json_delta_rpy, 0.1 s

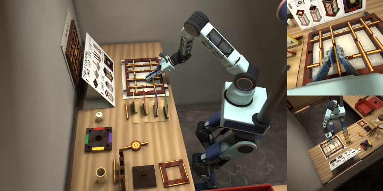R 560 -166 41, 72 26 -65, 34 -94 -1, 11. Base. Camera 299 983 1173, 17 -65 -74, -97 -25 0

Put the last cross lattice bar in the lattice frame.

{"arm": {"position": {"x": 0.9, "y": 0.3, "z": -1.5}, "grip": 0.00}}
